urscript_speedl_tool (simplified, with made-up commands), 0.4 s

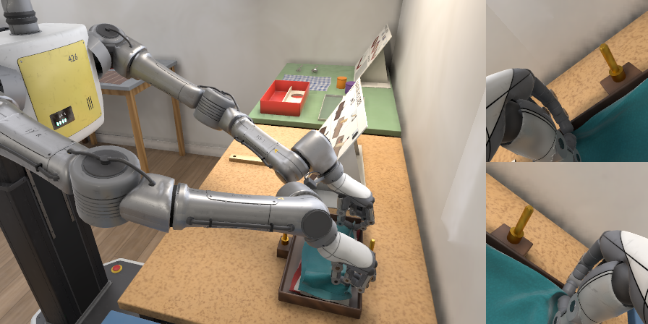R 207 593 497, 4 100 -1, 96 -4 -29, 0, tips 19 43 122, 20 58 122, 7 48 68, -11 47 60. L 262 593 679, 4 100 -2, -95 4 30, 0, tips 19 -44 122, 21 -59 123, 7 -49 67, -11 -47 60. Base. Camera 627, -1 50 87, 100 3 0

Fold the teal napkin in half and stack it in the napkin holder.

right: speedl(in_tool([0.000, 0.000, 0.000, 0.00, 0.00, 0.00]), a=5)
right: rq_move(234)
right: set_thumb([-0.008, -0.059, 0.011])
right: set_index([-0.010, 0.059, 0.018])
right: set_middle([0.000, -0.008, 0.026])
right: set_ring([0.000, -0.004, 0.021])
left: speedl(in_tool([0.000, 0.000, 0.000, 0.00, 0.00, 0.00]), a=5)
left: rq_move(233)
left: set_thumb([-0.008, 0.060, 0.013])
left: set_index([-0.010, -0.056, 0.017])
left: set_middle([0.000, 0.005, 0.028])
left: set_ring([0.000, 0.010, 0.026])
set_base([0.000, 0.000, 0.000])
